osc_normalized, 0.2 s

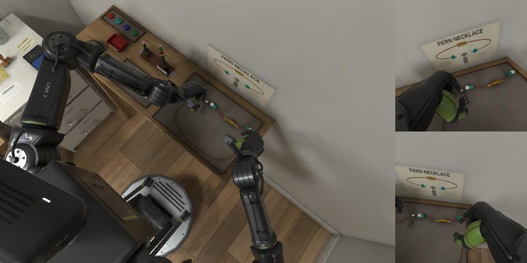R 510 -146 1010, 12 48 -87, 98 -22 1, 15, tips 15 26 124, 15 68 125, 7 43 74, -10 40 66, -22 39 59. L 529 50 981, 5 -37 -93, -99 -15 0, 8, tips 17 -30 107, 18 -64 108, 7 -43 74, -10 -41 65, -22 -39 59. Base. Camera 244 -186 1795, 23 20 -95, 65 -76 -1

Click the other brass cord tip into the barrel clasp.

[-0.112, -0.118, 0.116, -0.122, 0.023, -0.048, 0.69, 0.000, 0.000, 0.000, 0.000, 0.000, 0.000, 0.000, 0.000, 0.000, 0.000, 0.000, 0.000, 0.000, 0.000, 0.000, -0.109, 0.219, 0.120, -0.013, -0.003, 0.079, 0.83, 0.000, 0.000, 0.000, 0.000, 0.000, 0.000, 0.000, 0.000, 0.000, 0.000, 0.006, 0.005, 0.000, 0.000, 0.000, 0.000, 0.000, 0.000]
